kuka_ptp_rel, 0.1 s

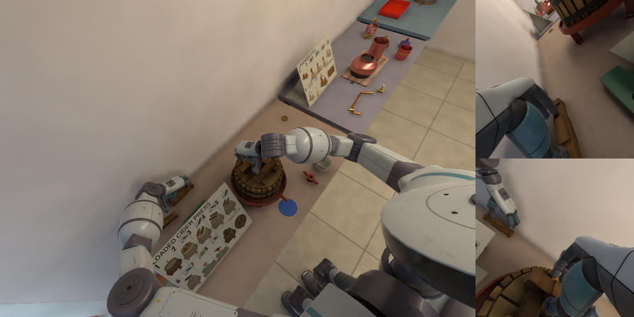R joints 65 33 -50 122 27 -97 47, 648 -62 248, 2 -9 -100, 98 18 0, 39, tips 21 28 153, 29 88 154, 6 88 154. L joints 95 41 -102 63 128 -38 -81, 848 257 47, 18 3 -98, -24 97 -2, 68, tips 22 -14 154, 30 -102 155, 6 -102 154. Torso joints 492. Base. Camera 244 264 1104, 44 -30 -85, -64 -77 -6

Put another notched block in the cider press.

R: PTP_REL {A1 0.02, A2 -0.03, A3 -0.01, A4 -0.10, A5 0.01, A6 0.03, A7 -0.04}
R: GRIP(39.6)
L: PTP_REL {A1 -0.19, A2 -0.15, A3 0.15, A4 -0.32, A5 0.06, A6 -0.09, A7 -0.20}
